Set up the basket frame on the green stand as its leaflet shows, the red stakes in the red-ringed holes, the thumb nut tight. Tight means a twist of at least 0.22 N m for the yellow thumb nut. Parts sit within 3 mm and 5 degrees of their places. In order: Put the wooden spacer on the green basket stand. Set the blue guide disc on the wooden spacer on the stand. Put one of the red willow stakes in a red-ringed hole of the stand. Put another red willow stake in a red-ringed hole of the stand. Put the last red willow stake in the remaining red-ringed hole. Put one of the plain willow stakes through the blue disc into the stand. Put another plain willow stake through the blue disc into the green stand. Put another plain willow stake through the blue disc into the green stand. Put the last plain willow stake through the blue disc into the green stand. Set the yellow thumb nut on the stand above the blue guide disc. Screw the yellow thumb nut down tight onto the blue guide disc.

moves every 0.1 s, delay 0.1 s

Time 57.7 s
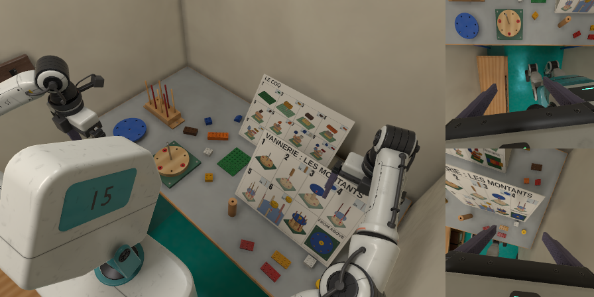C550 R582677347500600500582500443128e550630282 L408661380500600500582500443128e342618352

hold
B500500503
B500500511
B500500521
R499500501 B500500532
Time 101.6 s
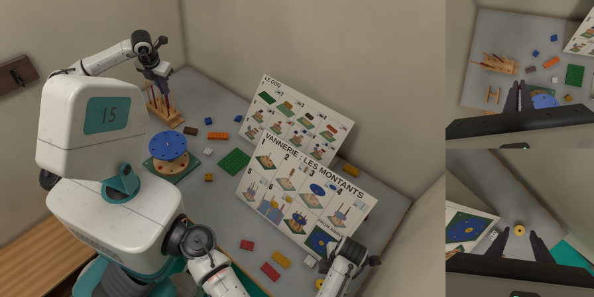C550 R576748318500600500486500401056e527687261 L441690480512596525589501454007e365655448

L522488437499520499500e508488495
L522488439499518499500
L521487443499514500500
L519488449499511500500
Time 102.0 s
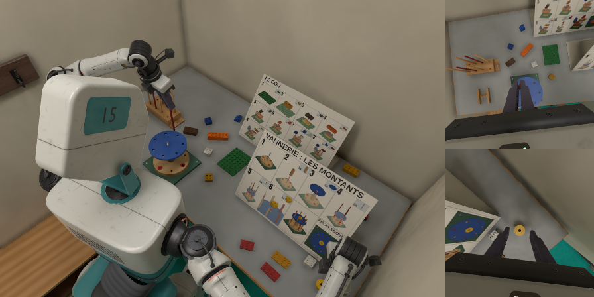C550 R576748318500600500486500401056e527687261 L450685453519596521572501430007e369650446

L513490463499507500500
L508494477
L504497490
L501499497
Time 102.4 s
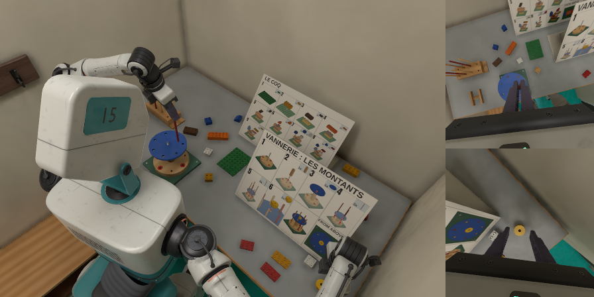C550 R576748318500600500486500401056e527687261 L456681436521596518564501423007e376645444

hold
hold
hold
L499504498
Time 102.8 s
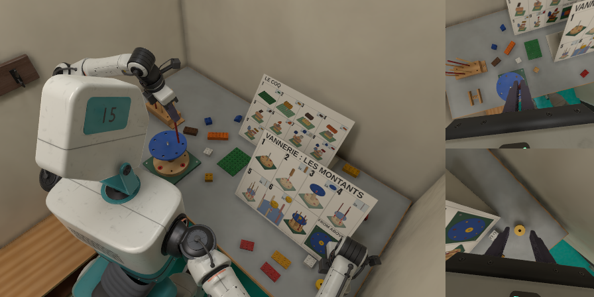C550 R576748318500600500486500401056e527687261 L456680435521596518564500423007e376645443

L497509496
L494516494
L493520492499500500500
L494518493e493505503
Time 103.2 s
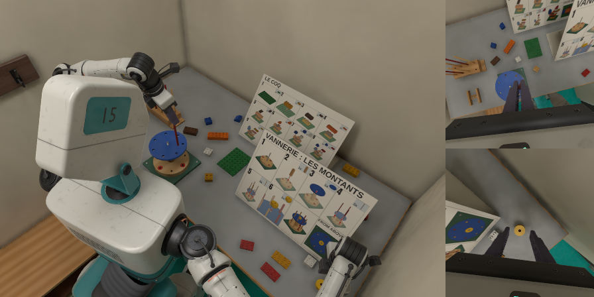C550 R576748318500600500486500401056e527687261 L455684434521596518564500423007e374646444

L497514496e496503502
L499511498e498503502
L500511500
L501512502
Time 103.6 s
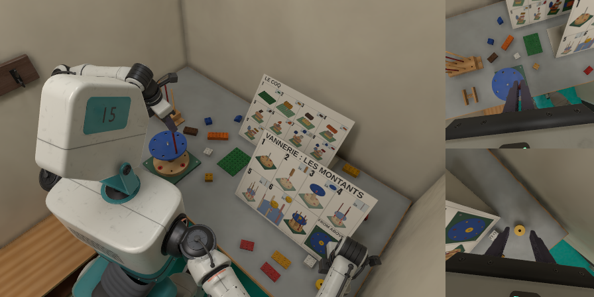C550 R576748318500600500486500401056e527687261 L453691432521596517564500423007e372648446

L503513503
L504513504
L505513505
L505514506
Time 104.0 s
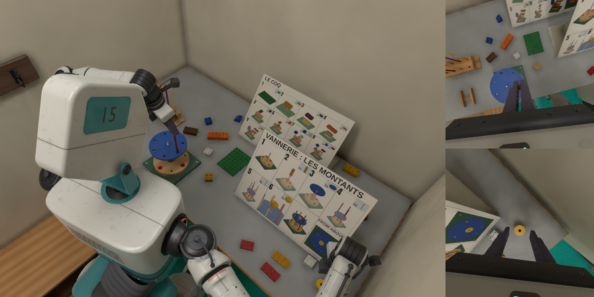C550 R576748318500600500486500401056e527687261 L454696432521596517564500423007e373651447

L504514505
L504513504
L503511504
L501506502
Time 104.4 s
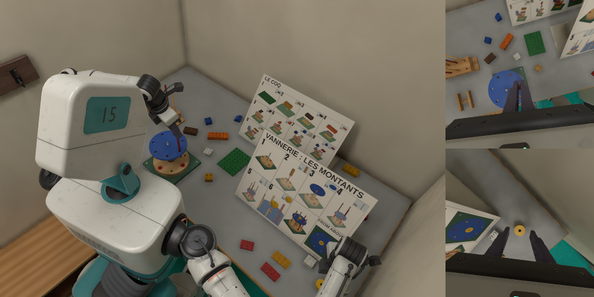C550 R576748318500600500486500401056e527687261 L456702435521596517564500423007e373654449

hold
L500500500
hold
L500502500
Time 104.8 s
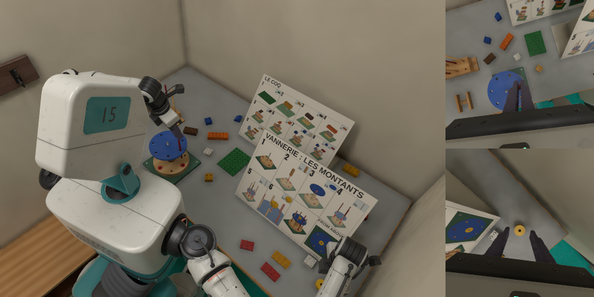C550 R576748318500600500486500401056e527687261 L457704435521596517564500423007e373655449

L500509500
L500516500
L500522499
L499525499e498508503
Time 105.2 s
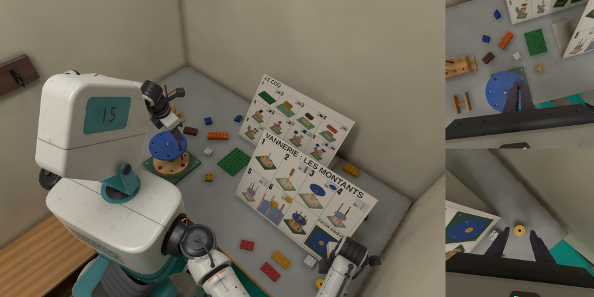C550 R576748318500600500486500401056e527687261 L457708435521596517564500423007e373657450

L499522500
L500517500
L500516500
L500514500
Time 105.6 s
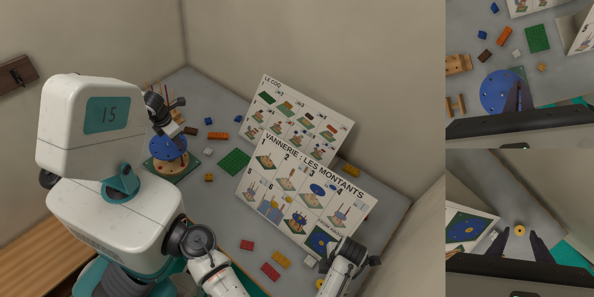C550 R576748318500600500486500401056e527687261 L457718435521596517564500423007e373660451

L500508500
hold
hold
L500501500500500500518
